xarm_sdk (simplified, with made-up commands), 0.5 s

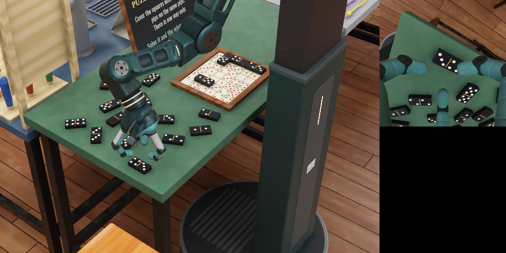R 116 417 61, 0 0 -100, 100 -1 0, 46, tips 0 -32 137, 27 15 137, -27 16 137. Base. Camera -735 1297 1168, 47 -60 -64, -79 -62 0
arm.set_servo_cartesian([115.7, 417.3, 60.7, -180.0, 0.2, 89.3])
arm.set_gripper_position(265)
arm.move_thumb(0.0, -31.8, 136.7)
arm.move_index(26.8, 15.5, 136.7)
arm.move_middle(-27.0, 15.6, 136.6)
base.move(0.0, 0.0, 0.0)

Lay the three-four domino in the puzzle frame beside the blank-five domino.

arm.set_servo_cartesian([115.6, 416.5, 42.5, -179.9, -0.3, 89.3])
arm.move_thumb(0.0, -31.3, 136.2)
arm.move_index(26.4, 15.1, 136.4)
arm.move_middle(-26.7, 15.3, 136.3)
base.move(0.1, 0.0, 0.0)
